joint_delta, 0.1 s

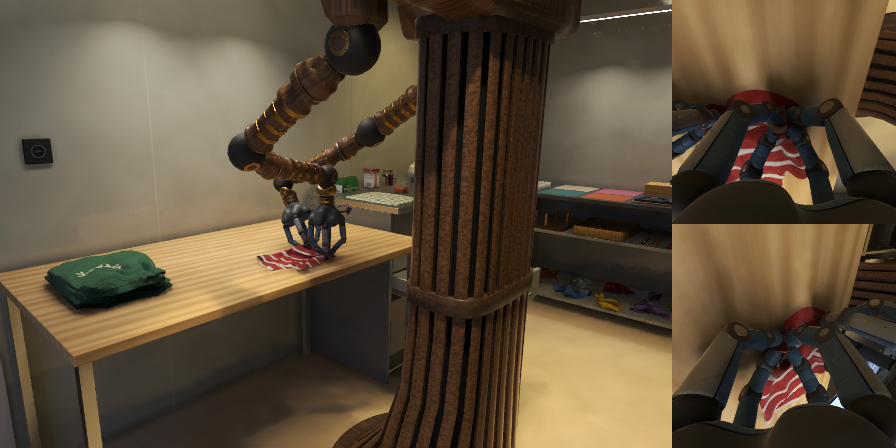R joints 12 63 -103 39 101 -91 -104, 643 -117 829, -58 4 -81, -52 75 41, 11, tips 0 -17 174, 15 -2 174, 1 14 173, -14 -1 173. L joints 13 57 -103 88 56 -78 124, 537 -109 826, 0 0 -100, -76 -66 0, 9, tips 0 17 175, 13 2 172, 0 -13 172, -12 2 172. Torso joints 496. Base. Camera -684 1067 1319, 69 -69 -22, -71 -71 0

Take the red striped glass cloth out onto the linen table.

R502502501504500497502534t500484505i517502506m500519506r481502506 L500500500500500500500491t500478485i470498478m500529478r528499478 B500500500
